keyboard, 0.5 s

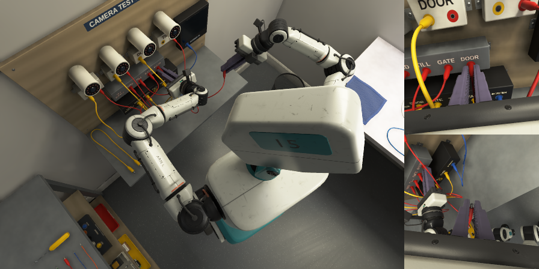R 130 778 581, -57 82 1, 82 57 -1, 10. L -150 853 617, -67 31 67, 71 0 71, 10. Base. Camera 1038, 4 94 34, 100 -4 0

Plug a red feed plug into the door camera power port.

R> x10 L> z14
